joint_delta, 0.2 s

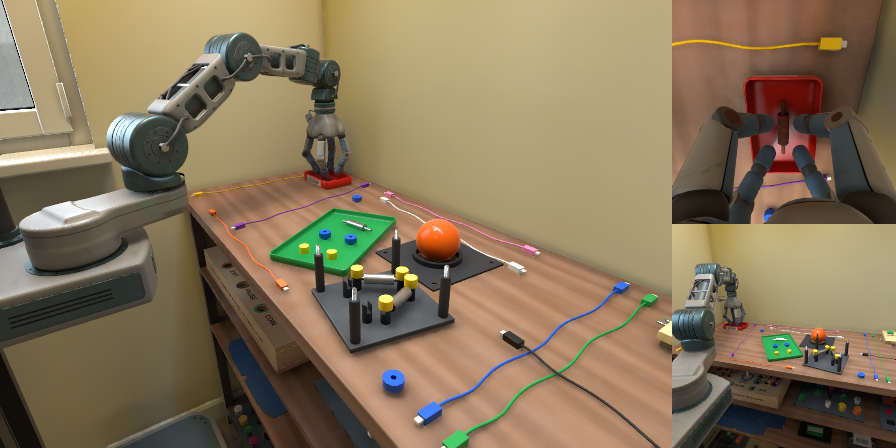R joints -19 4 49 58 -1 74 63, 703 194 43, 0 0 -100, 68 -73 0, 38, tips 0 -29 157, 29 0 157, 0 29 158, -28 0 157. Torso joints 573. Base. Camera 95 -787 345, 50 78 -38, 83 -55 -3

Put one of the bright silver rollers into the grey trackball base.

R509506457544500499478501t500501499i500500501m500500500r500500500
